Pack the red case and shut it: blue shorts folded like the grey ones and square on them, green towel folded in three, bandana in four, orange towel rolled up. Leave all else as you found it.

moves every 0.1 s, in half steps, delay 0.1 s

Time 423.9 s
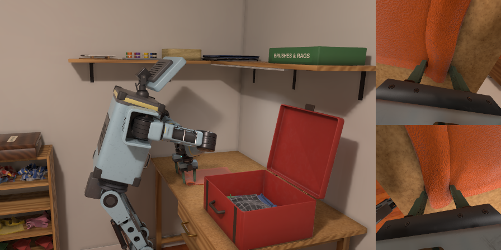C512 R502691716512599504595487528060e524608648 L491691760513599504405513472058e449607820

R498490500507500471500 L500490500509500473503
R500490500509500471500 L500490500509500473500
R498490500509500473496 L498490500507500473496
R492494497506500477500 L492494499506500475500
R484500497505500481496 L485502495505500481500
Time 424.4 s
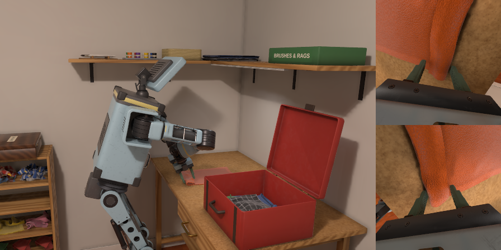C512 R501689716537592511589461525056e523608652 L490688760537592511411539474057e444611821

R488508498500500500500 L489508496500500500496
R496510499495500519496 L496510499495500517500e514486498
R502510498491500527500 L502508500494500525496e521478497
R500510498491500527496 L500508500493500529500
R498508500493500527500 L500508498491500529496
